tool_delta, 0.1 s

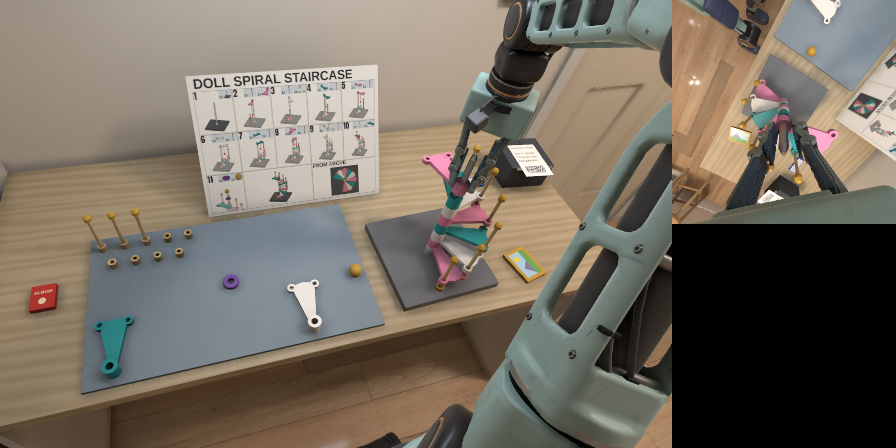R 288 522 557, 0 100 0, -90 0 44, 25. Base. Camera 770, 8 77 63, 99 -10 0

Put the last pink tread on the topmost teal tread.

R500500512500500500495 B500500500
